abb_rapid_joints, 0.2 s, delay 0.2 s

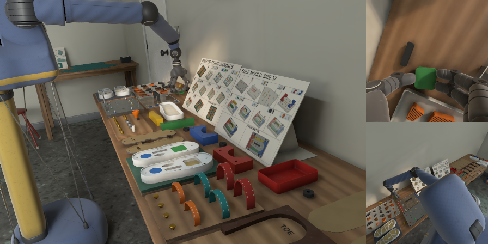R joints 86 8 -113 60 -68 7 -48, 922 0 -7, 1 -1 -100, -97 -23 0, 41, tips 0 -35 159, 15 29 160, -15 28 160. Torso joints 785. Base. Camera -34 -1858 474, 43 84 -32, 87 -48 -9
MoveAbsJ [85.8,7.7,-112.9,60.0,-67.6,6.9,-48.3], vmax, fine, tool0;
g_MoveTo 40.6;
Set_thumb [0.0,-35.0,159.3];
Set_index [15.2,28.6,159.9];
Set_middle [-15.2,27.8,160.1];
Set_torso [784.5];
Set_base [0.0,0.0,0.0];

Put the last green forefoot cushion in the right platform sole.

MoveAbsJ [89.5,12.0,-110.4,68.0,-70.7,6.2,-44.8], vmax, fine, tool0;
g_MoveTo 25.6;
Set_thumb [0.0,-25.9,155.7];
Set_index [15.2,20.6,156.9];
Set_middle [-15.2,20.8,157.2];
Set_base [0.0,-0.1,0.0];
